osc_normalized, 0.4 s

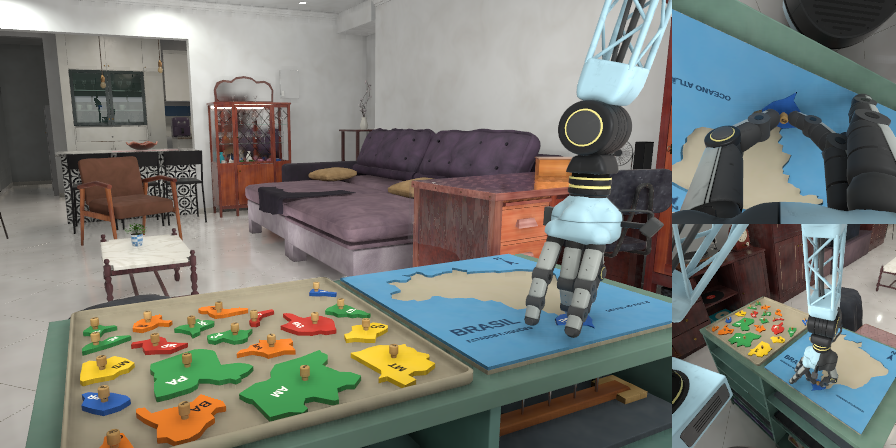R 437 -274 38, 0 3 -100, -4 100 3, 10, tips 0 -18 175, 30 98 177, 0 15 178, -30 96 176. Base. Camera 102 550 326, 73 -66 -19, -67 -74 -1

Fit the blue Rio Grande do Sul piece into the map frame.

[0.000, 0.000, 0.000, 0.000, 0.000, 0.000, 0.75, 0.000, -0.035, 0.002, 0.000, 0.000, -0.004, 0.000, 0.031, 0.002, 0.000, 0.000, 0.000, 0.000, 0.000, 0.000]
